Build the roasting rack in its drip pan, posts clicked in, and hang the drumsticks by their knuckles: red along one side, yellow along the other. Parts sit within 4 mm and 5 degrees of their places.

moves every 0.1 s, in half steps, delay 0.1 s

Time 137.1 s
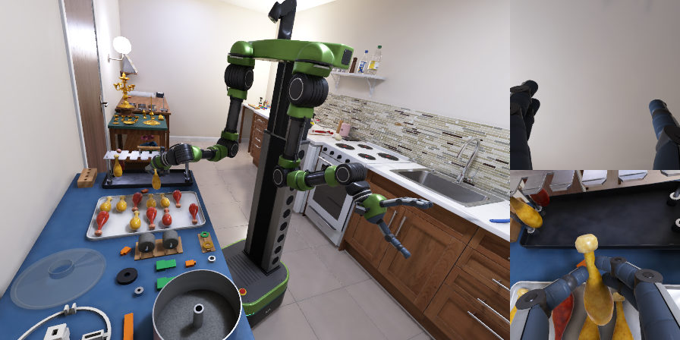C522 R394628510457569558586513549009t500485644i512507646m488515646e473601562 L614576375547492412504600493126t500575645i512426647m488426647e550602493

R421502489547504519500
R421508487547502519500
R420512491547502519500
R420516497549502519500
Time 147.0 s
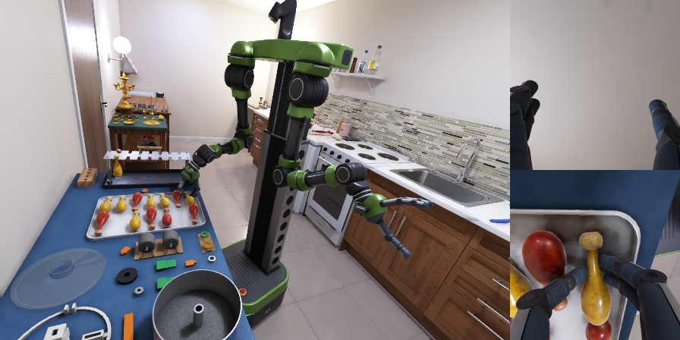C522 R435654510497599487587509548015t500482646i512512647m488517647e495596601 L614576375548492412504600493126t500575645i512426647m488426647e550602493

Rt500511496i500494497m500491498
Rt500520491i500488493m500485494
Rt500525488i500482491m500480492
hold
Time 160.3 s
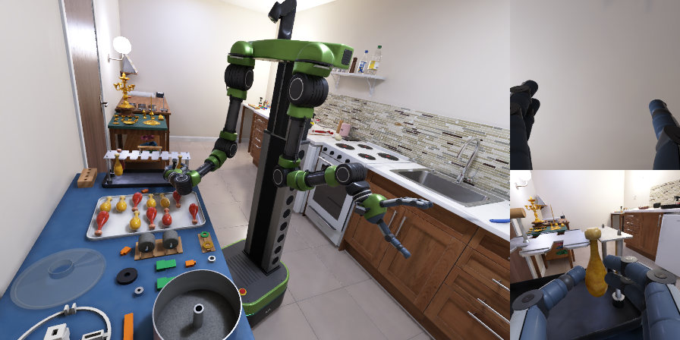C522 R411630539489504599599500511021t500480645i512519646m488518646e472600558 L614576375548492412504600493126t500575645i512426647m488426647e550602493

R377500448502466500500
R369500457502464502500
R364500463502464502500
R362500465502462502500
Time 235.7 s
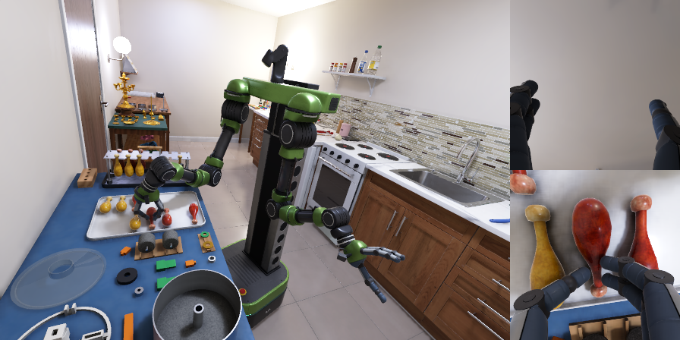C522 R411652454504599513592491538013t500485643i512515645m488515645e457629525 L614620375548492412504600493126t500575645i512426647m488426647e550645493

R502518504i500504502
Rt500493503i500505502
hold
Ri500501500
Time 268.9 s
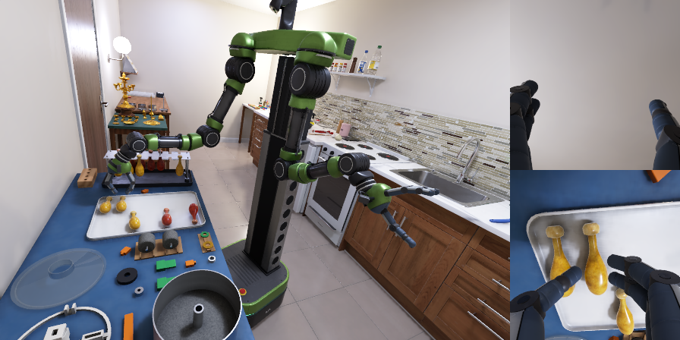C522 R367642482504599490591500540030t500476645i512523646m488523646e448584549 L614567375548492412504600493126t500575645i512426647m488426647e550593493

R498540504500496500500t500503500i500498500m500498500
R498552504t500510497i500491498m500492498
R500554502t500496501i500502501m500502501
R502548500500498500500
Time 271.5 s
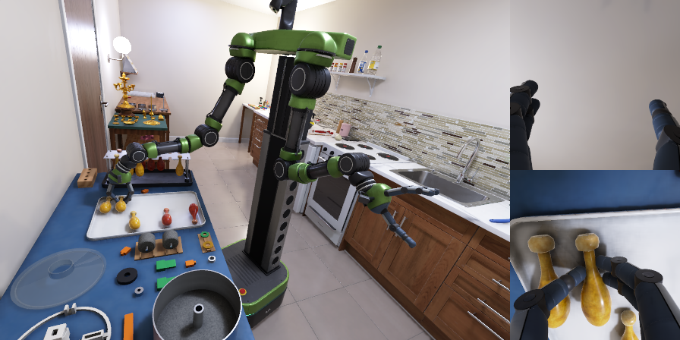C522 R367655482505599491590500543012t500482645i512509646m488515647e447583548 L614567375548492412504600493126t500575645i512426647m488426647e550593493

Rt500515494i500489495m500488495
Rt500515494i500488495m500487495
hold
hold
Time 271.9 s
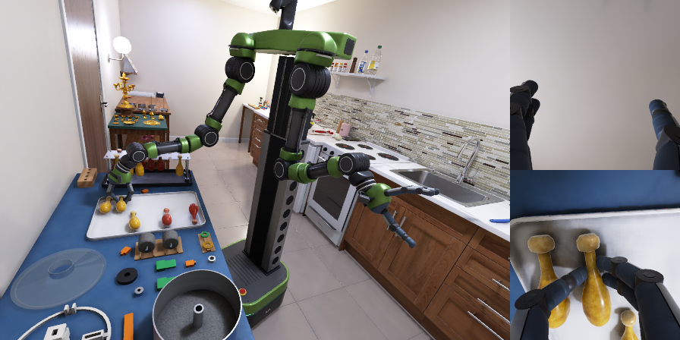C522 R367655482505599491590500543010t500484644i512508646m488514646e447583548 L614567375548492412504600493126t500575645i512426647m488426647e550593493

R502472502
R502446502502500500500
R505428510512500505500
R509426519523500510500
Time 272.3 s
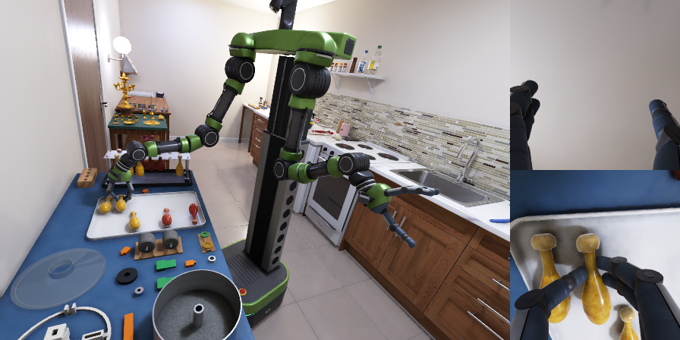C522 R367652482504600491590500543010t500484644i512508646m488514646e447584548 L614567375548492412504600493126t500575645i512426647m488426647e550593493

R512440527535500514500t500517493i500487494m500486495
R514456533543502517500t500519491i500485493m500484493
R514472535547502519500t500522490i500483492m500482493
R516480537547502519500t500521490m500482492
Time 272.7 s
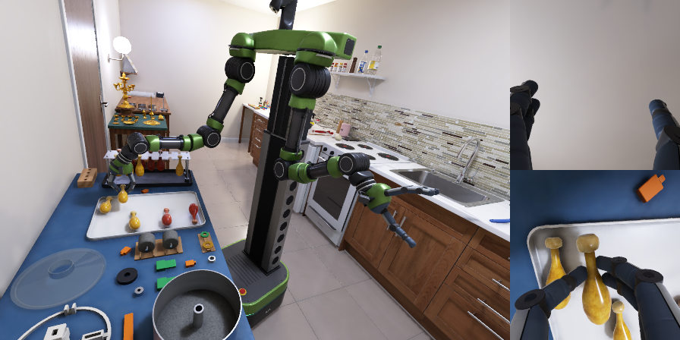C522 R368642486498600507591499542010t500484644i512508646m488514646e450584547 L614567375548492412504600493126t500575645i512426647m488426647e550593493

R516482537547502519500
R517484539549502519500
R517484539549504519500
R518486537549504519500
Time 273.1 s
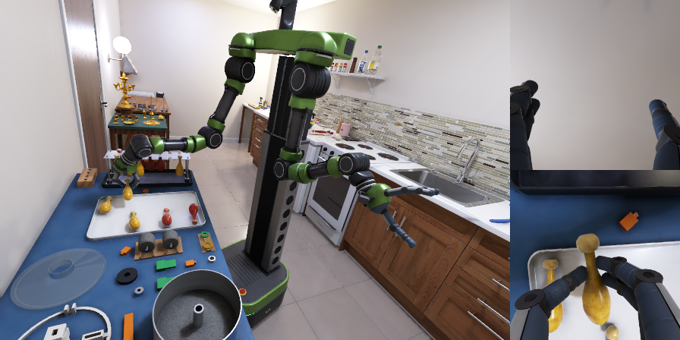C522 R370639492488594532591498541009t500484644i512508646m488514646e452584545 L614568375548492412504600493126t500575645i512426647m488426647e550593493

R518486537547504519500
R517488539549502519500
R517488541549502519500
R519488543549502521500
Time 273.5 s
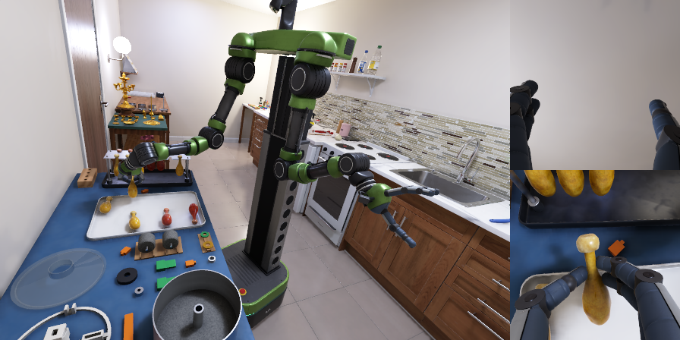C522 R373637499479580556592497538009t500484644i512508646m488514646e454584542 L614568375548492412504600493126t500575645i512426647m488426647e550593493

R519488543547502521500
R519488543547502521500
R517488543547502519500
R517488545549502519500 L500498502
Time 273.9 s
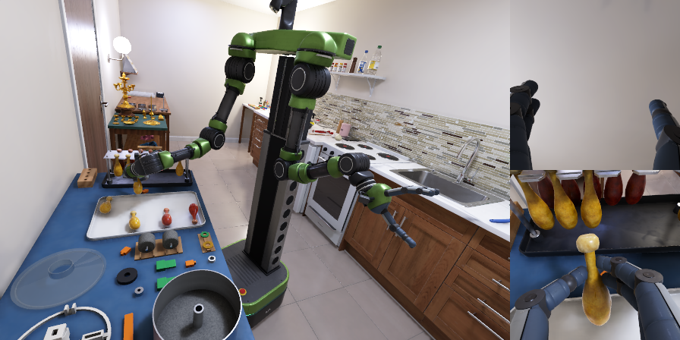C522 R375634506472560575593498537009t500484644i512508646m488514646e456584540 L614568375548492412504600493126t500575645i512426647m488426647e550593493

R517488545549502519500
R517488549549502519500
R519488551547502519500
R516488553547502519500
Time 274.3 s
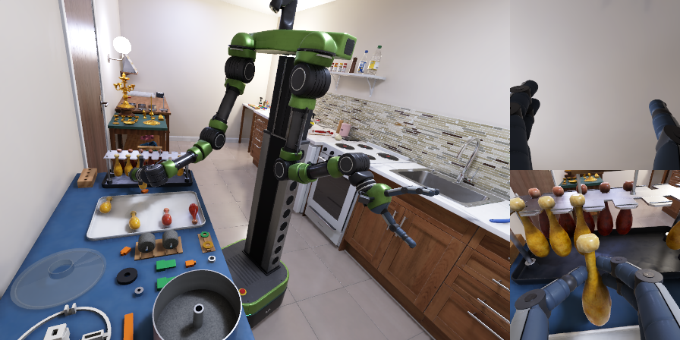C522 R378632513468534588594498535009t500484644i512508646m488514646e456583538 L614568375548492412504600493126t500575645i512426647m488426647e550593493

R514488557543502519500
R508488561539502517500
R500492562529500512500
R494496558518500507500
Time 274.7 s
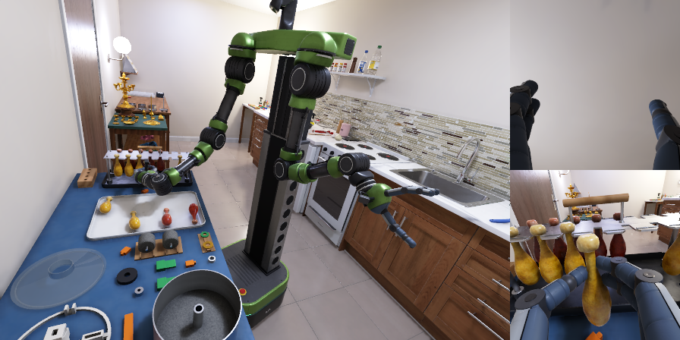C522 R380630522467509594594500534009t500484644i512508646m488514646e457584539 L614568375548492412504600493126t500575645i512426647m488426647e550593493

R493498544
hold
hold
hold
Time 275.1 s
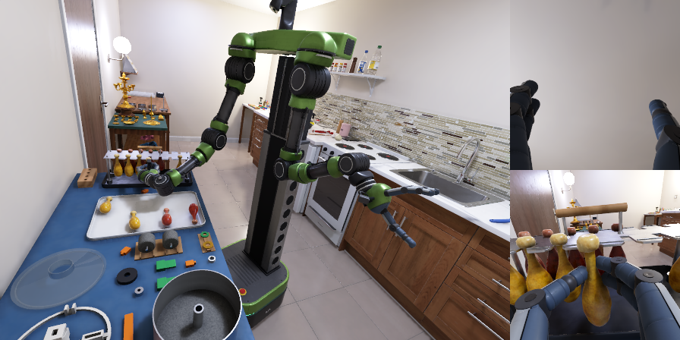C522 R379629529466500594594500534009t500484644i512508646m488514646e458585543 L614567375548492412504600493126t500575645i512426647m488426647e550593493

hold
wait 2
R500498504
hold
hold
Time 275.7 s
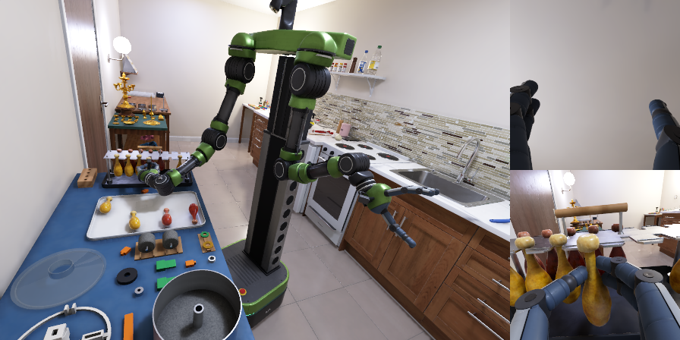C522 R379629529466500594594500534009t500484644i512508646m488514646e458585543 L614567375548492412504600493126t500575645i512426647m488426647e550593493

R500500502
hold
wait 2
R499498520498500502500
R496496536496500504500
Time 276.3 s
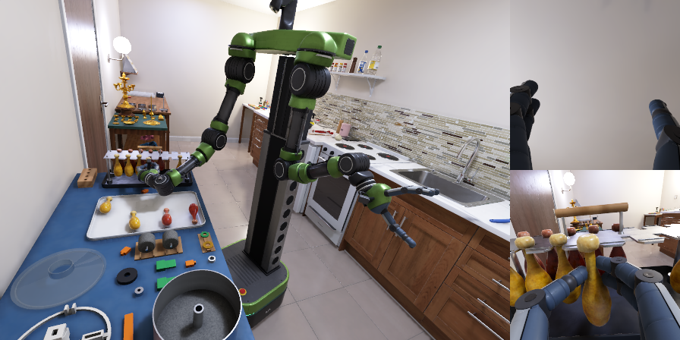C522 R379629529466500594594500534009t500484644i512508646m488514646e458585543 L614567375548492412504600493126t500575645i512426647m488426647e550593493

R491498549
R487498551
R487502547
R487504541
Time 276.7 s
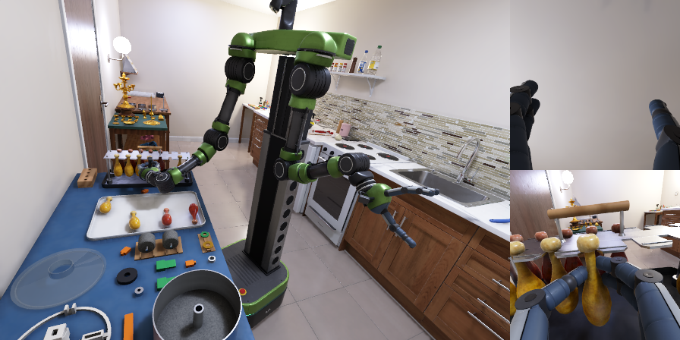C522 R378629535467502594594502533009t500484644i512508646m488514646e460587548 L614567375548492412504600493126t500575645i512426647m488426647e550593493

R492506528
hold
R500500506
hold
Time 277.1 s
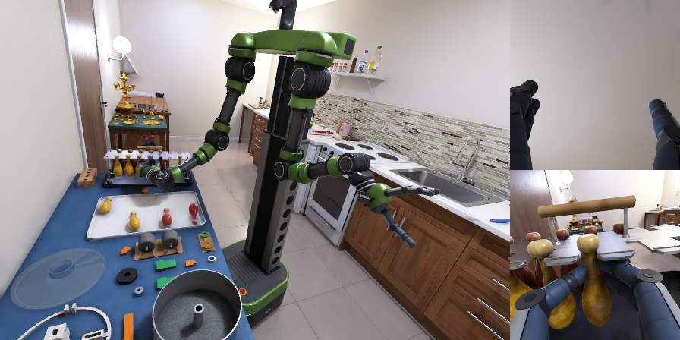C522 R376630540466501594594502534009t500484644i512508646m488514646e460588551 L614567375548492412504600493126t500575645i512426647m488426647e550593493

R502498502498500500500
hold
hold
hold
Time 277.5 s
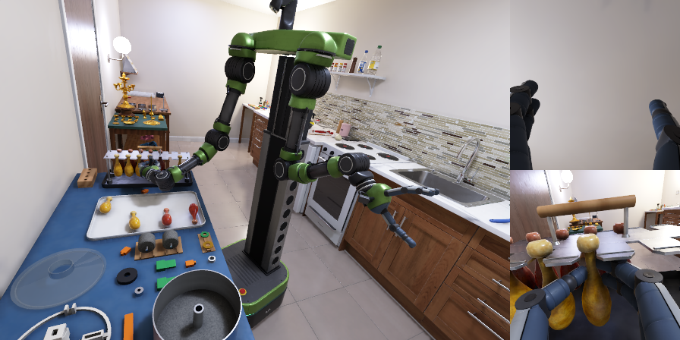C522 R376630540466502594594502534009t500484644i512508646m488514646e461589552 L614567375548492412504600493126t500575645i512426647m488426647e550593493

Rt500510496i500491496m500491496
Rt500501500i500499500m500499500
Rt500499500i500501500m500501500
Rt500498500i500503500m500503500
Rt500497500i500504500m500504500
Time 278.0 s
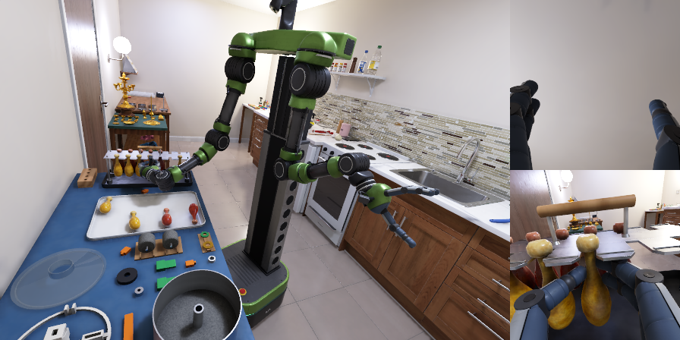C522 R376630540466502594594502534013t500482645i512509646m488515646e461589552 L614567375548492412504600493126t500575645i512426647m488426647e550593493

Rt500493500i500511500m500507500
Ri500512500
Rt500497500
hold
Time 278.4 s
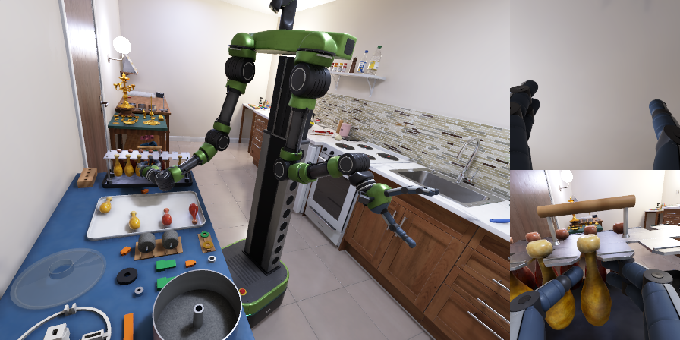C522 R376630540466502594594502534026t500476645i512518646m488521646e461589552 L614567375548492412504600493126t500575645i512426647m488426647e550593493

hold
R505500490
R512498469
R520498443
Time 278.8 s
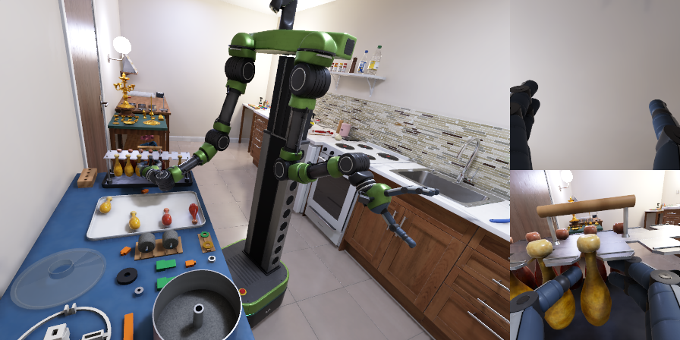C522 R376630540466502594594502534030t500476645i512523646m488523646e461588552 L614567375548492412504600493126t500575645i512426647m488426647e550593493

R525498424498500500500
R520500413488500495500
R506504412475500490500
R490506417461500485500
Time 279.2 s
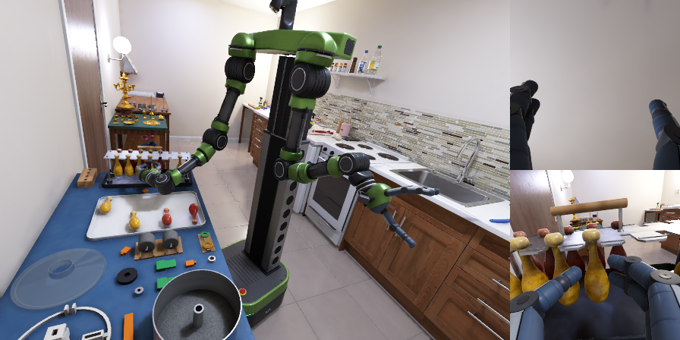C522 R379630529466503594594502534030t500476645i512523646m488523646e458586544 L614567375548492412504600493126t500575645i512426647m488426647e550593493

R479508426455500483500
R472510434451500483500
R468510440449500481500
R466510442449500481500
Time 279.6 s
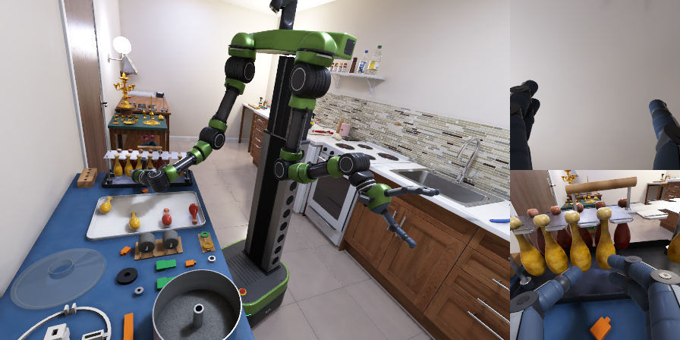C522 R377632517467526591594502533030t500476645i512523646m488523646e455583538 L614568375547492412504600493126t500575645i512426647m488426647e550593493

R466508444449500481500
R468508446449500483500
R467508448449500483500
R467510452449500483500
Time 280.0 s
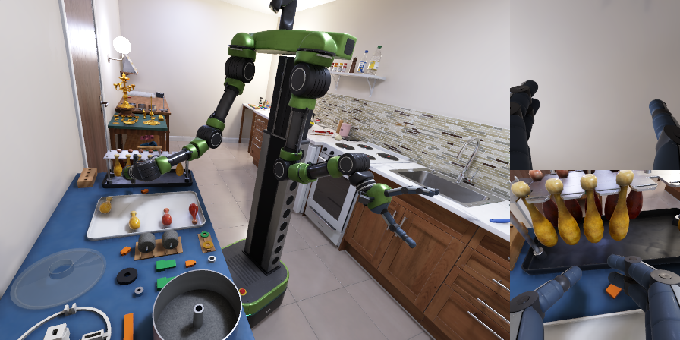C522 R372634507472553580594501533030t500476645i512523646m488523646e452581536 L614568375548492412504600493126t500575645i512426647m488426647e550593493

R467510452449500483500
R467508454449500483500
R467508454449500481500
R467508454449498481500
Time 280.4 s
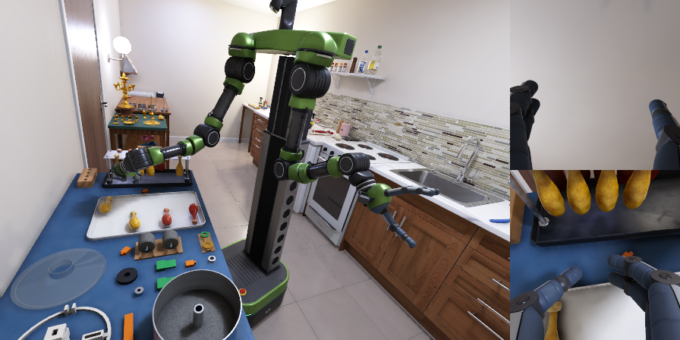C522 R366637499478576562595500532030t500476645i512523646m488523646e449580536 L614567375547492412504600493126t500575645i512426647m488426647e550593493

R469508454449498483500
R469508456449498483500
R469508456449500483500
R469510458449500483500
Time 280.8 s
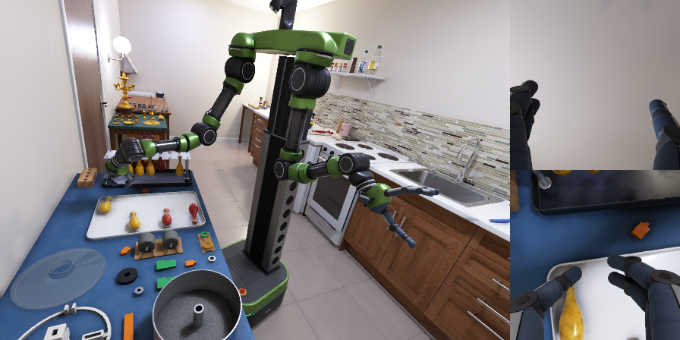C522 R361639490487591539594500533030t500476645i512523646m488523646e445579537 L614567375547492412504600493126t500575645i512426647m488426647e550593493

R471510458449500483500
R474510462451500485500
R476510464453500485500
R480508471459500487500
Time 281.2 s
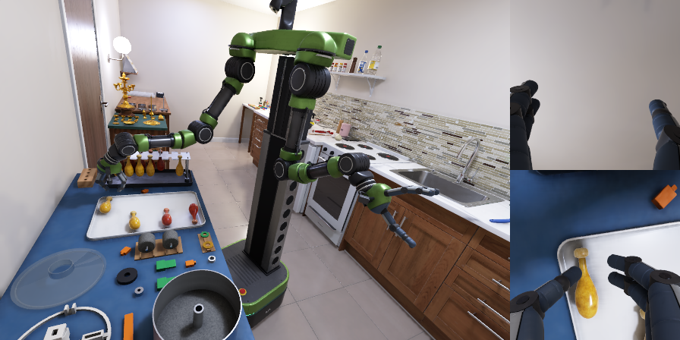C522 R357641483496599512594499533030t500476645i512523646m488523646e440577539 L614567375547492412504600493126t500575645i512426647m488426647e550593493

R484506477467500490500
R489504485476500492500
R495500492
hold
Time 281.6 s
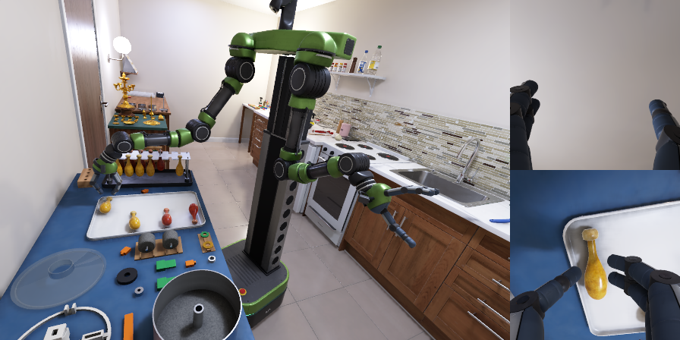C522 R354643478503600493594500534030t500476645i512523646m488523646e437576541 L614567375547492412504600493126t500575645i512426647m488426647e550593493

hold
hold
hold
R502516502t500501500i500499500m500499500
R502532502500498500500t500508498i500493498m500493498
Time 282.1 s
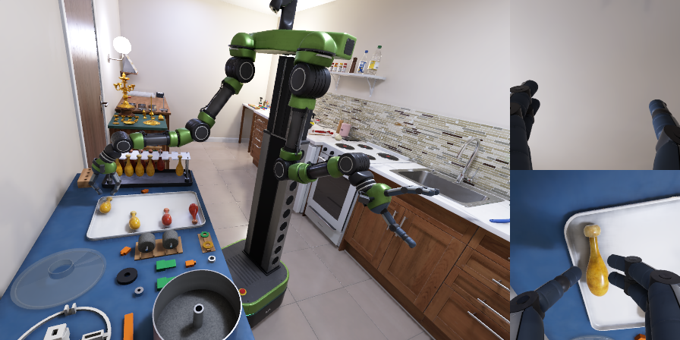C522 R354643477503599490594500534030t500476645i512523646m488523646e436576541 L614567375548492412504600493126t500575645i512426647m488426647e550593493

R504548500500496500500t500501500i500499500m500498500
R504554500t500509497i500493498m500492498
R504550500500496500500t500497501i500502501m500502501
R502542498t500498502
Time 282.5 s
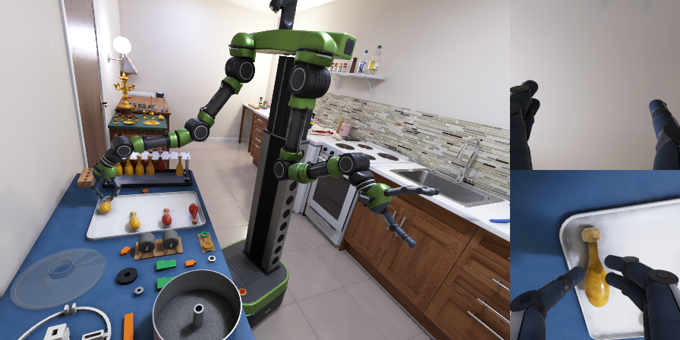C522 R354649477504599490594500535021t500480644i512519645m488518646e435575540 L614567375547492412504600493126t500575645i512426647m488426647e550593493

R502526500t500496502
R502514500
hold
hold
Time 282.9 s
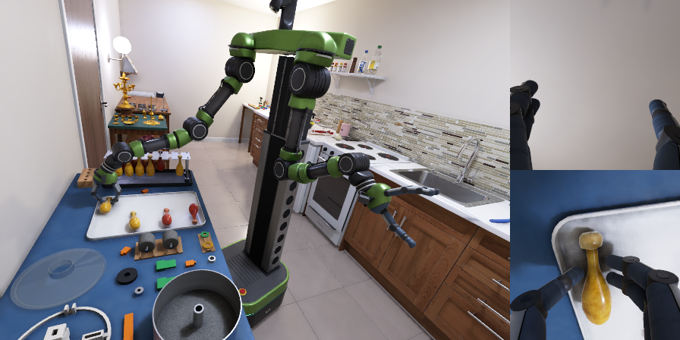C522 R354655477504599491593499536025t500478645i512521646m488520646e434574539 L614567375547492412504600493126t500575645i512426647m488426647e550593493

hold
Rt500504500i500497500m500496500
Ri500496500m500495500
Rt500504500i500496500
Rt500505500i500496500m500495500
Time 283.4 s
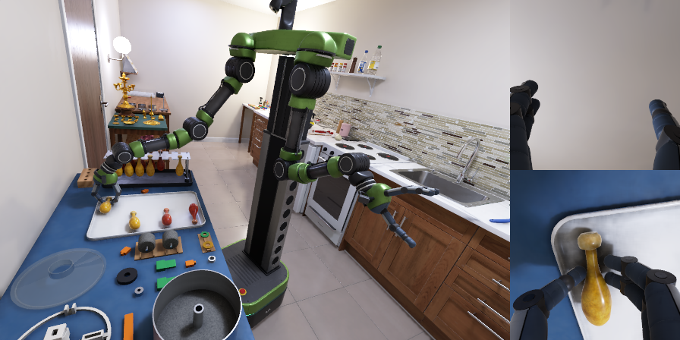C522 R354655476504599491593500536020t500481645i512518646m488518647e434574539 L614567375548492412504600493126t500575645i512426647m488426647e550593493

Rt500499500i500496500m500500499
Rt500499500i500496500
Ri500496501
Ri500496500
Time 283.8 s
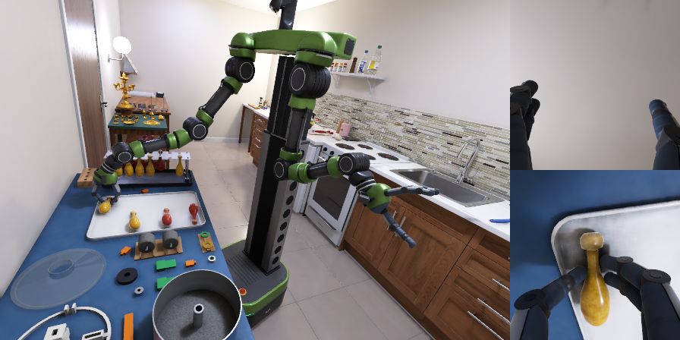C522 R354655476504599491593500536017t500481646i512514646m488517646e434574539 L614567375548492412504600493126t500575645i512426647m488426647e550593493

Ri500495500m500501501
Ri500494500
Rt500501500i500499500
Rt500510496i500494497m500494498
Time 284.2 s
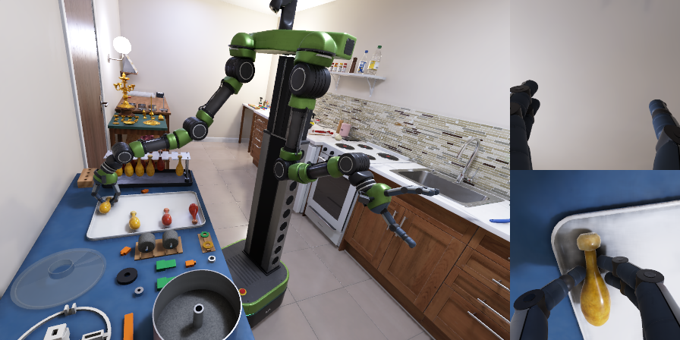C522 R354655476504599491593500536016t500481646i512510647m488519647e434574539 L614567375548492412504600493126t500575645i512426647m488426647e550593493

Rt500515494i500491495m500490496
Rt500511496i500493496m500493497
Rt500511496i500491496m500491497
Rt500513495i500489495m500490496
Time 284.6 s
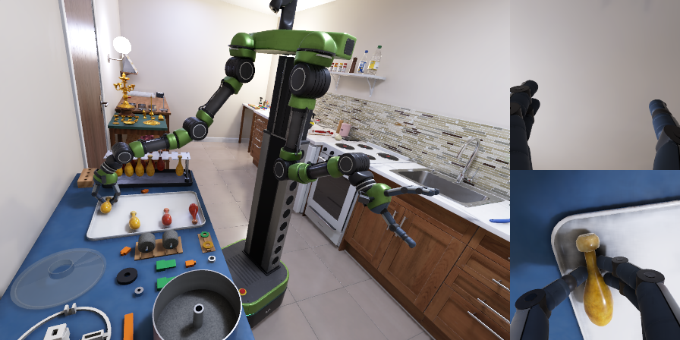C522 R354655477504599491593500536011t500484644i512509646m488517646e434574539 L614567375548492412504600493126t500575645i512426647m488426647e550593493

Rt500514494i500488495m500489496
Rm500488496
hold
hold
R500470502
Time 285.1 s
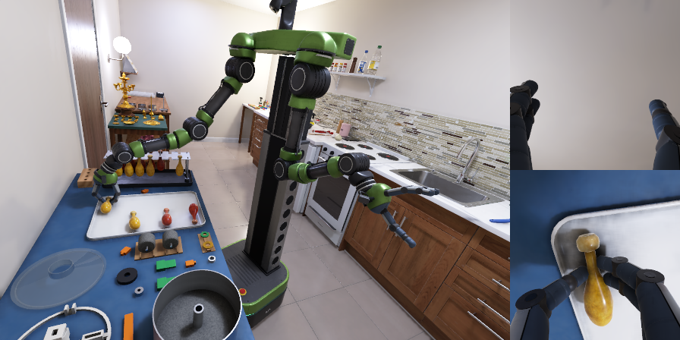C522 R354655477504599491593500536010t500485644i512509646m488516646e434574539 L614567375548492412504600493126t500575645i512426647m488426647e550593493

R502444504502500502500
R511422511512500505500
R523420522524498508500
R532434532535500512500t500516493i500486494m500487495
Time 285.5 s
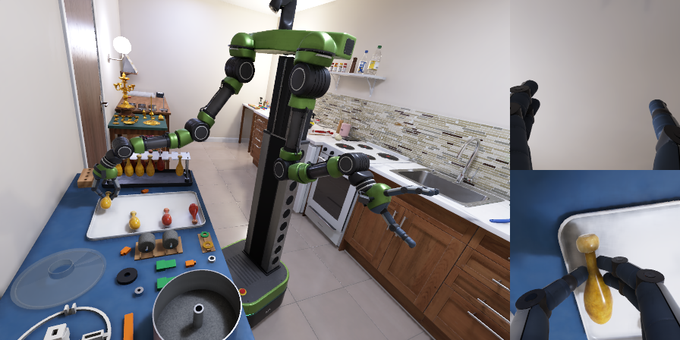C522 R355647477503600494593500536010t500485644i512509646m488516646e436576540 L614567375548492412504600493126t500575645i512426647m488426647e550593493

R537454541543500515500t500519492i500484493m500485494
R541470543547500517500t500520490i500483492m500483493
R541478547549500517500
R543482547549500517500
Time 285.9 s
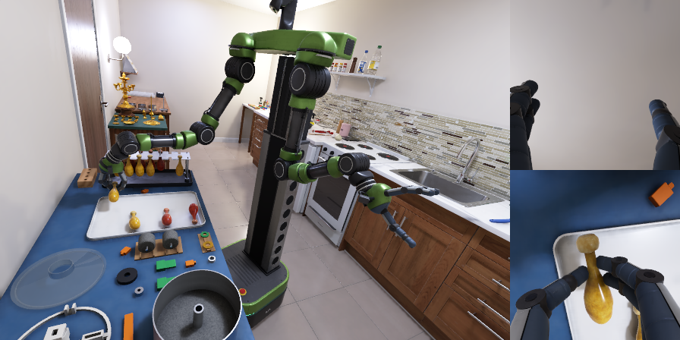C522 R360640484494598516593499536010t500485644i512509646m488516646e442579540 L614567375548492412504600493126t500575645i512426647m488426647e550593493

R545484547549502517500t500520491
R545486547549502517500
R545486547549502517500
R545488549549502517500
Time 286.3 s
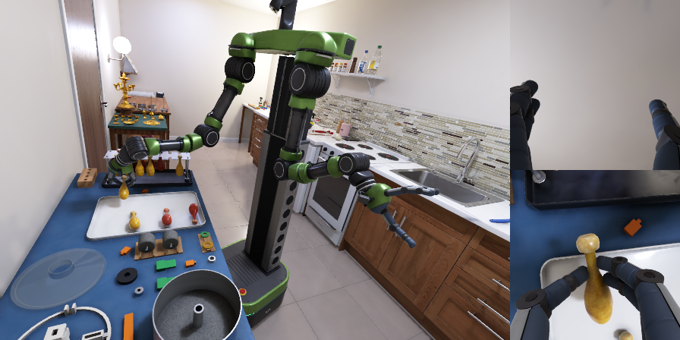C522 R367637492485590542594499535009t500485644i512509646m488516646e448581539 L614567375548492412504600493126t500575645i512426647m488426647e550593493

R547490549549500517500
R547490551551500517500
R547490551551500517500
R545488553549502519500
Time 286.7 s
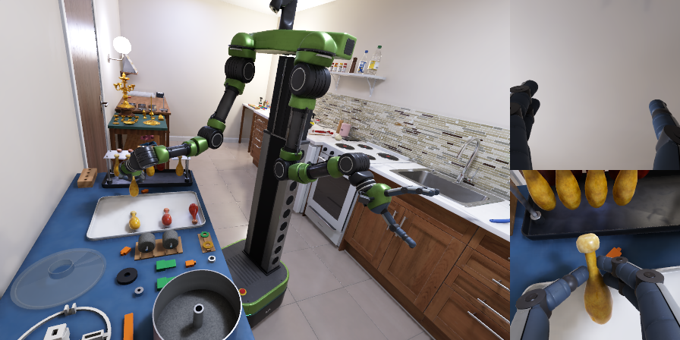C522 R374635500477573564594498535009t500485644i512509646m488516646e453583539 L614568375548492412504600493126t500575645i512426647m488426647e550593493

R545490553549500519500
R544490555549500519500
R546490555549500517500
R546490557549502519500
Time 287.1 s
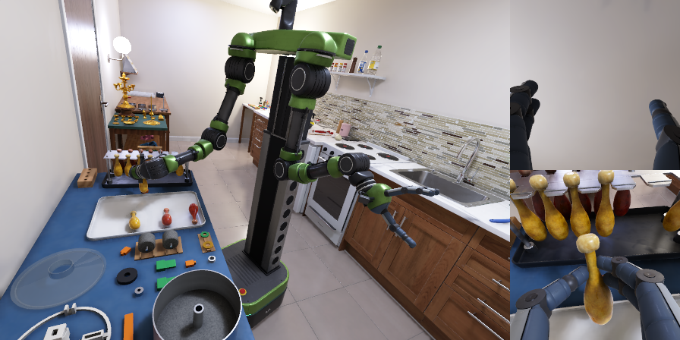C522 R381633509471550581594499534009t500485644i512509646m488516646e458584540 L614568375548492412504600493126t500575645i512426647m488426647e550593493

R546492559549502519500
R544492563549500519500
R542490565549500517500
R535492573545500517500
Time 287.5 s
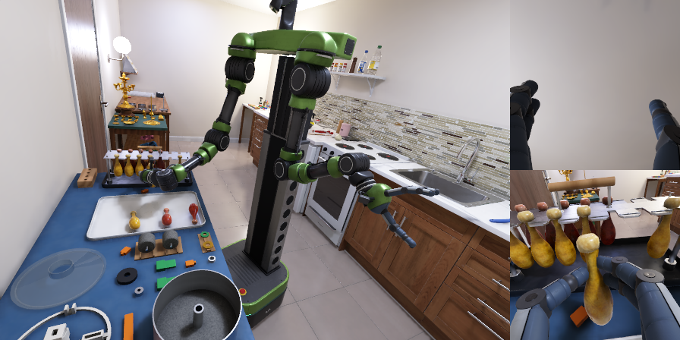C522 R388631518467524591594500534009t500485644i512509646m488516646e462586543 L614568375548492412504600493126t500575645i512426647m488426647e550593493

R527492576539500515500
R513494575527500512500
R500496566
R495498546508500503500
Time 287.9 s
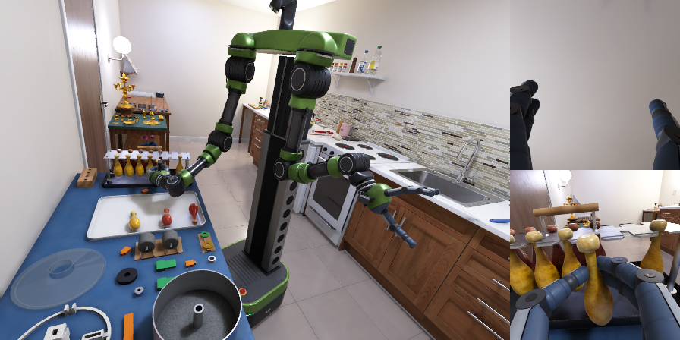C522 R392629529466502594594500534009t500485644i512509646m488516646e465588549 L614568375548492412504600493126t500575645i512426647m488426647e550593493

hold
hold
R500498504
hold
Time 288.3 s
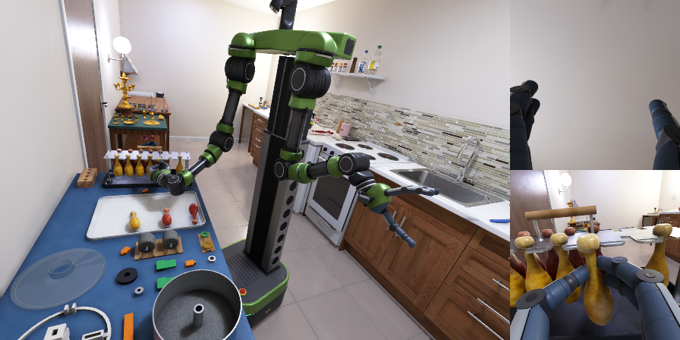C522 R391629533466500594594500534009t500485644i512509646m488516646e466590552 L614567375548492412504600493126t500575645i512426647m488426647e550593493

hold
R499498512496500504500
R496498524491500507500
R492498534
